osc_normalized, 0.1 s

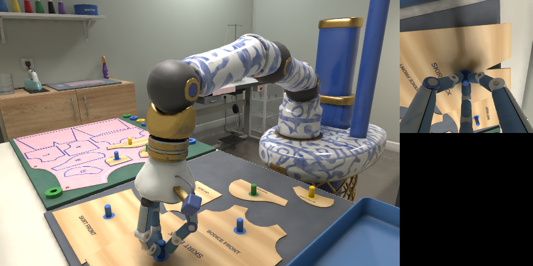R 729 157 79, 16 -2 -99, 72 -68 13, 9, tips 0 -15 147, 10 6 147, -10 6 147. Base. Camera 908 480 386, -61 -73 -32, -76 65 -3

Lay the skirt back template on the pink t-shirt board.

[-0.009, -0.070, 0.044, 0.013, 0.005, 0.113, 1.00, 0.000, 0.000, 0.000, -0.005, 0.000, -0.006, 0.000, 0.000, 0.000, 0.000, 0.000, 0.000]
